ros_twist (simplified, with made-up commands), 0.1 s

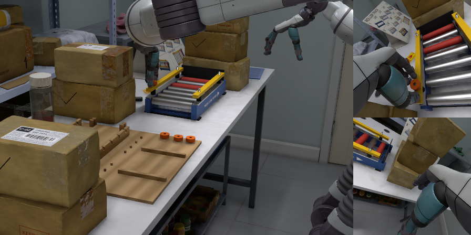R 304 -562 167, 0 0 -100, 94 -34 0, 119, tips 21 -14 152, 30 130 154, 6 130 155. L 732 -162 116, 0 -1 -100, -28 96 -1, 32, tips 21 -30 153, 34 -87 155, 8 -78 154. Base. Camera 146 1513 617, 26 -90 -34, -96 -29 3

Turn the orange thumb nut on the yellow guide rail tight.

right_twist: {linear: {x: 0.000, y: 0.000, z: 0.000}, angular: {x: 0.00, y: 0.00, z: 0.00}}
right_gripper: {position: 0.119}
right_thumb: {thumb_x: 0.000, thumb_y: 0.000, thumb_z: 0.000}
right_index: {index_x: 0.000, index_y: 0.000, index_z: 0.000}
right_middle: {middle_x: 0.000, middle_y: 0.000, middle_z: 0.000}
left_twist: {linear: {x: 0.000, y: 0.000, z: 0.000}, angular: {x: 0.00, y: 0.00, z: 0.00}}
left_gripper: {position: 0.044}
left_thumb: {thumb_x: 0.000, thumb_y: 0.000, thumb_z: 0.000}
left_index: {index_x: 0.000, index_y: 0.000, index_z: 0.000}
left_middle: {middle_x: 0.000, middle_y: 0.000, middle_z: 0.000}
cmd_vel: {linear: {x: 0.000, y: 0.000}, angular: {z: 0.00}}
